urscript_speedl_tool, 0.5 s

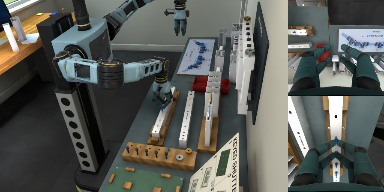R 18 747 1031, 0 100 0, -96 0 29, 1, tips 19 -8 130, 19 10 130, -19 4 131, -19 -7 131. L 158 544 1438, 0 100 0, 29 0 96, 22, tips 19 19 131, 19 -19 131, -19 -19 131, -19 19 131. Base. Camera 834, -6 56 83, 99 10 0

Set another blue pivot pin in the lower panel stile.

speedl(in_tool([-0.001, -0.001, 0.024, 0.00, 0.00, 0.00]), a=5) # right
rq_move(255) # right
set_thumb([0.000, 0.000, 0.000]) # right
set_index([0.000, 0.000, 0.000]) # right
set_middle([0.000, 0.000, 0.000]) # right
set_ring([0.000, 0.000, 0.000]) # right
speedl(in_tool([0.000, 0.000, 0.000, 0.00, 0.00, 0.00]), a=5) # left
rq_move(204) # left
set_thumb([0.000, 0.000, 0.000]) # left
set_index([0.000, 0.000, 0.000]) # left
set_middle([0.000, 0.000, 0.000]) # left
set_ring([0.000, 0.000, 0.000]) # left
set_base([0.000, 0.000, 0.000])
